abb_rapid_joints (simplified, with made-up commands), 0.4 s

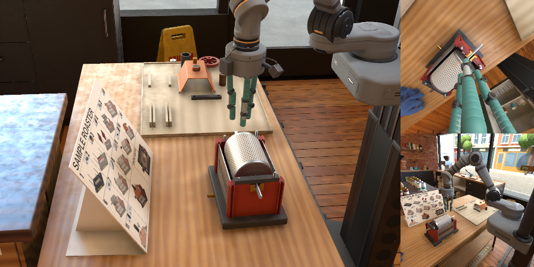R joints -7 -29 26 105 -15 58 19, 503 229 216, 0 0 -100, 2 -100 0, 33. Torso joints 875. Base. Camera 743 1319 877, -10 -83 -54, -99 11 2
MoveAbsJ [-7.1,-28.8,25.6,105.0,-15.1,57.8,19.1], v10, fine, tool0;
g_MoveTo 32.7;
Set_torso [874.9];
Set_base [0.0,0.0,0.0];

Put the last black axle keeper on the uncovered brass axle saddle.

MoveAbsJ [3.2,-28.1,23.7,116.4,-11.7,46.5,11.8], v300, fine, tool0;
g_MoveTo 35.7;
